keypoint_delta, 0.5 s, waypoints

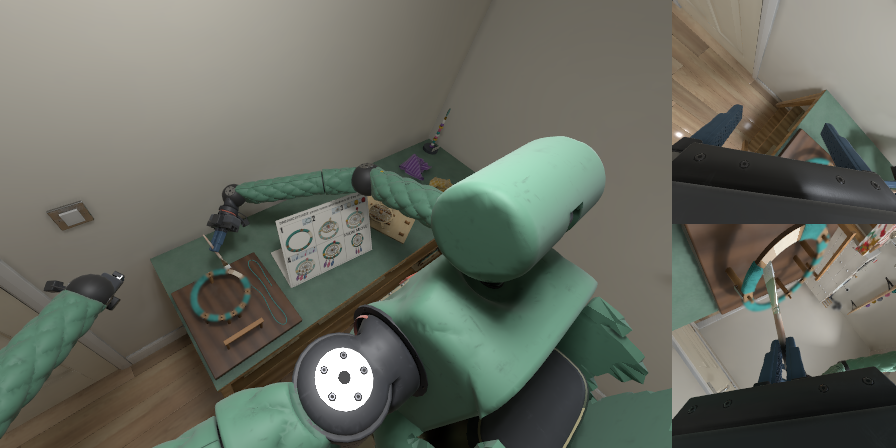R -280 940 615, -17 37 -91, 85 -42 -33, 8. L -507 872 375, -35 87 34, 36 -21 91, 110. Base. Camera 1130, 12 76 64, 99 -16 0

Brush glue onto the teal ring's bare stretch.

R501493500506497498493503503 L501499500
